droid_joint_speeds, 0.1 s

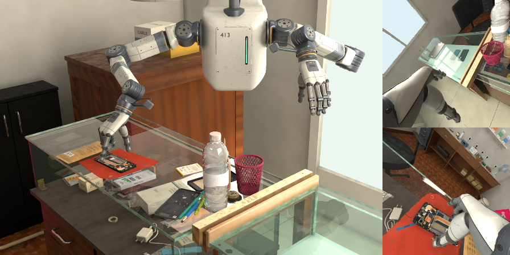R joints 31 72 -48 104 33 -68 79, 450 -395 43, 2 -1 -100, 76 -65 2, 65, tips 15 -7 124, 15 103 125, 6 43 75, -10 40 66, -22 39 59. L joints 59 58 -43 122 51 -100 60, 451 232 214, 0 0 -100, -97 -25 0, 96, tips 15 12 123, 21 -106 124, 4 -106 125, -13 -107 122, -28 -104 102. Torso joints 625. Camera 1953 12 738, -92 -9 -37, -9 100 -3

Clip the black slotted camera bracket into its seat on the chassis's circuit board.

[0.37, -0.51, -0.25, 0.07, -0.24, -0.55, 0.16, 0.51, 0.000, 0.011, -0.001, 0.000, -0.026, 0.000, 0.000, 0.000, 0.000, 0.000, 0.000, 0.000, 0.000, 0.000, 0.000, 0.01, -0.01, 0.00, 0.01, 0.00, -0.01, 0.01, 0.00, 0.000, 0.000, 0.000, 0.000, 0.000, 0.000, 0.000, 0.000, 0.000, 0.000, 0.000, 0.000, 0.000, 0.000, 0.000, -0.001]
